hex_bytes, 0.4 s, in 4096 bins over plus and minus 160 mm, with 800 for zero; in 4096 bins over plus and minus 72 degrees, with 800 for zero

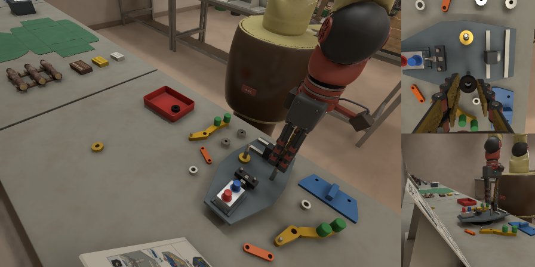R 226 371 316, 0 100 -1, 69 1 73, 31. Base. Camera 504, 6 70 71, 100 -8 0

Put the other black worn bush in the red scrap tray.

A9C829775800800800D8E800800800
